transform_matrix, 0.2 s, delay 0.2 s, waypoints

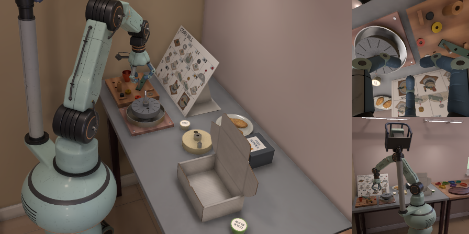R 437 255 153, 0 0 -100, 92 39 0, 38, tips 0 -27 132, 24 13 133, -23 13 132. Base. Camera -474 -962 1082, 55 58 -60, 74 -67 3
matrix: -0.388 0.921 -0.004 0.437 0.921 0.388 -0.001 0.255 0.001 -0.004 -1.000 0.153; gripper: 0.038; thumb: 0.000 -0.027 0.132; index: 0.024 0.013 0.133; middle: -0.023 0.013 0.132
base: 0.000 0.000 0.000

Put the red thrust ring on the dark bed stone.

matrix: -0.206 0.979 0.007 0.451 0.979 0.206 0.005 0.288 0.003 0.008 -1.000 0.079; gripper: 0.039; index: 0.024 0.014 0.133; middle: -0.024 0.014 0.132
